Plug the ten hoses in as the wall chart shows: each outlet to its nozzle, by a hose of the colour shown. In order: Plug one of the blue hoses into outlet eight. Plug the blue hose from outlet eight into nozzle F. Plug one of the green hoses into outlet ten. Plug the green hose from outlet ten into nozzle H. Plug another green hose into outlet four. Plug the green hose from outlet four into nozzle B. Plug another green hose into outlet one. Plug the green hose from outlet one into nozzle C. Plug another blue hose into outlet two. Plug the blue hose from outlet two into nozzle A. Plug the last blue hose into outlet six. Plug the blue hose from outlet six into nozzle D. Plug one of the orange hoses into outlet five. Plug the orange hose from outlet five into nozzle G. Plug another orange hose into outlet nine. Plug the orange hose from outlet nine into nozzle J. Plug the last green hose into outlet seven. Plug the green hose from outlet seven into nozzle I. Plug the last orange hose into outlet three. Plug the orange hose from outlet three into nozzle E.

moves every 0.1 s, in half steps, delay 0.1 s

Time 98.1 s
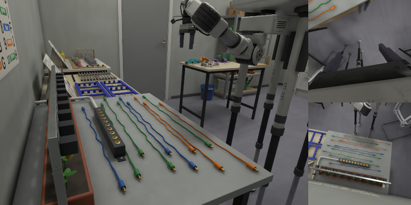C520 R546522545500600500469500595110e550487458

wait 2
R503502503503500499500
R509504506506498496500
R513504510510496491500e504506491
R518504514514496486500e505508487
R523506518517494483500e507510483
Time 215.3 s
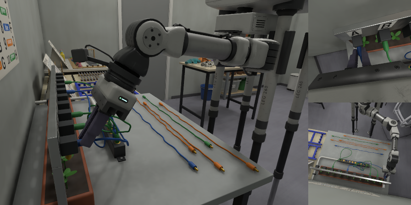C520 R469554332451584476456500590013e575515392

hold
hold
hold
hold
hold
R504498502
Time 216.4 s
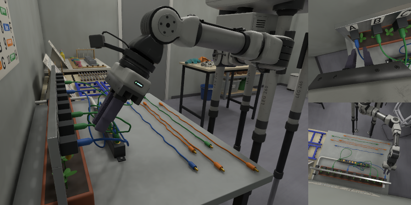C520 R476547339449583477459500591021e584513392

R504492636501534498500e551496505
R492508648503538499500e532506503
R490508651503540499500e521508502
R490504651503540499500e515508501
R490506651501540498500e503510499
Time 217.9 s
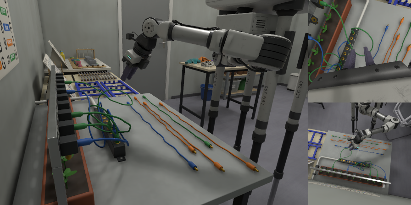C520 R473547445452583528551500586026e582513392

R495516645500540500500e407506512
R496532639502542501500e403512519
R498562622502542501500
R499590602502540501500
R498612581500536500500e432566520
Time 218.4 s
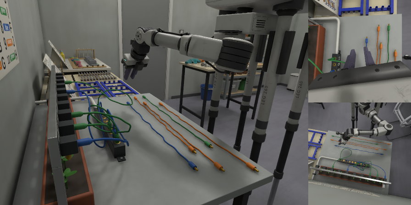C520 R471557483466583544580500560026e558516395

R495616564500530500500
R497594543500518500500e466550514
R497566523500508500500e482534509
R498536508e490514506
R498518504e497506501
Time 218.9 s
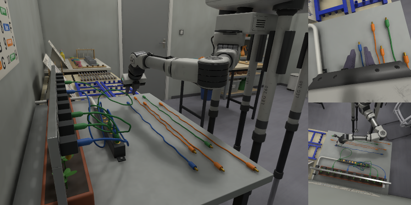C520 R471580495475583550589500545026e546529400

R499506502500500500500
hold
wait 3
R496522504500502500500
R491542509
R490550511
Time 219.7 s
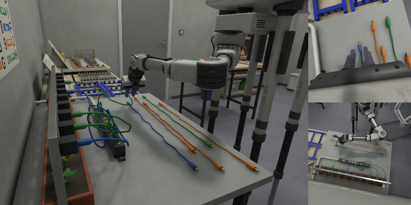C520 R470581496475583550590500545026e545531400

R491542509
R494536508e489514508
R496530507e493510505
R498518504e496506503
Re500502500
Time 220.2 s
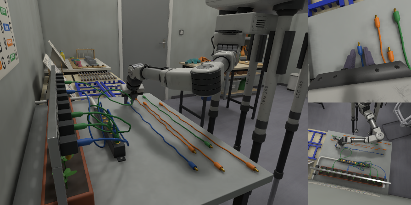C520 R468593499476583550590500544026e542536402

hold
R500502500500500500474
hold
hold
hold
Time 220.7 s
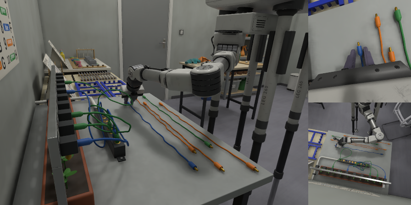C520 R468593499475583550590500544018e542537402

hold
hold
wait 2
R503476495
R507446486498502499500
R512408475489508504500e510438489
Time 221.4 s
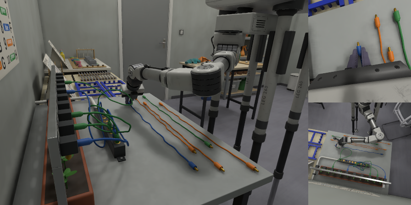C520 R468591498475583550590500544013e543536402

R517386466477516506500
R520372454460528509500e500376500
R523374444446536514500e501362512
R527392427434544516500e515362514
R534422408427548517500e534380512
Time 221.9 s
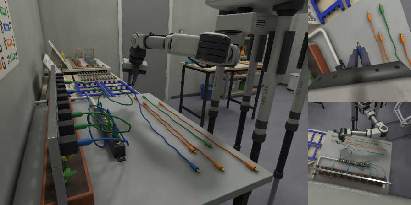C520 R473562487476593528596518522012e544512401

R537474384424550518500e555412502
R532514368427550517500e563464486
R502512360427548517500e556490481
R468484362429546518500e544504484
R441476366426548519500e531502491
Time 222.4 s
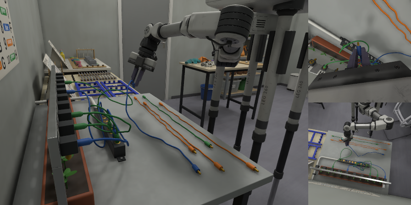C520 R478557456463591480589529464012e557495400

R428490375426548519500
R431534397429546518500
R440572419437540518500
R451586442455530514500
R457578456471520508500
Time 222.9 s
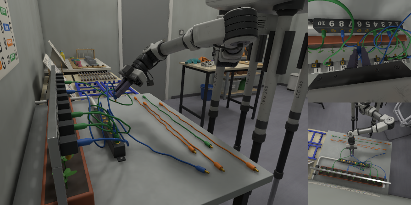C520 R463563430438562453564506423012e561497398

R462560468487510505500
R469546478495504502500
R478528485
R490514493
R496504498
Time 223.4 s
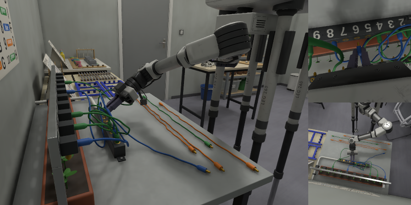C520 R455575423433556451559500419012e556506397

hold
hold
hold
hold
hold
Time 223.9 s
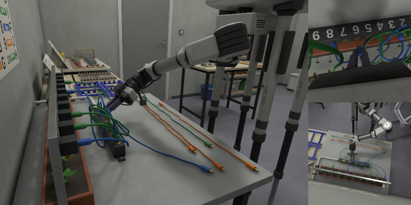C520 R455575423433556451559500419012e556506397

hold
hold
R500504500499500502500
R502508501
R502516501497500501500
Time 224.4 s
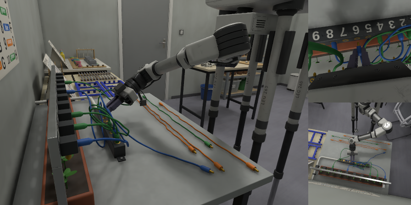C520 R455576423433556451559500419012e556507397

R502518501
R500520500
R500520500
R500520500
R499522497
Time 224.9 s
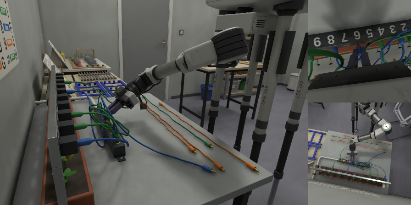C520 R456580424433555450559500419012e555510397

R501520498
R499524497
R498524499
R498524499
hold
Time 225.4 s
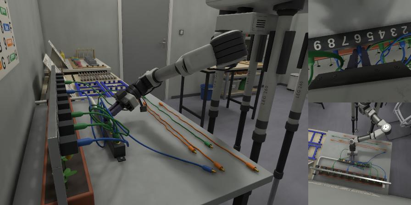C520 R456581424432553450559500419012e554512397

R499520497
hold
hold
hold
hold
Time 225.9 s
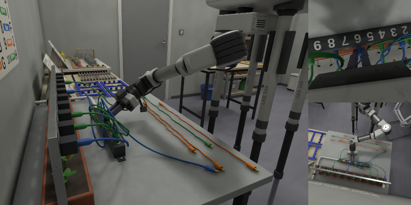C520 R456581424432553450559500419012e554512397

hold
hold
hold
hold
hold
